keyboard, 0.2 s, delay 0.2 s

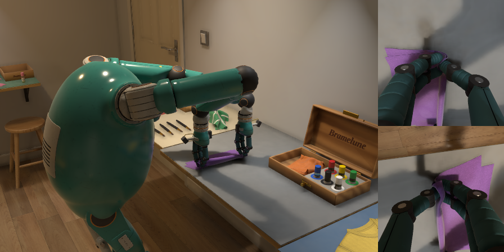R 31 762 1482, 0 100 1, -45 -1 89, 0, tips 0 -7 146, 12 4 147, -12 4 147. L 215 762 1573, -1 100 1, 44 1 -90, 0, tips 0 6 146, 12 -6 148, -12 -5 145. Base. Camera 796, -1 37 93, 100 2 0

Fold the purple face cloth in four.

R> d1 s1 L> d1 f1 s2
